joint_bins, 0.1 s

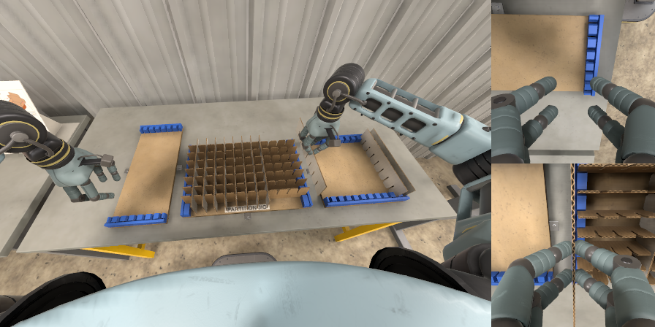R joints 72 58 -72 109 -98 96 138, 453 -246 154, -1 -1 -100, -1 100 -1, 0, tips 18 -6 130, 19 7 130, -19 7 131, -19 -6 131. L joints 84 95 -82 131 -89 91 -143, 340 356 181, 0 0 -100, -100 -2 0, 34, tips 19 25 131, 19 -25 131, -19 -25 131, -19 25 131. Torso joints 738. Base. Head -4 57. Camera 123 -5 592, 54 -4 -84, -7 -100 0

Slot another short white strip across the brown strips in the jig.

130 115 124 125 126 128 138 0 128 128 128 128 128 128 128 128 128 128 128 128 128 128 128 128 128 127 128 78 128 128 128 128 128 128 128 128 128 128 128 128 129 128 128 128 128 128
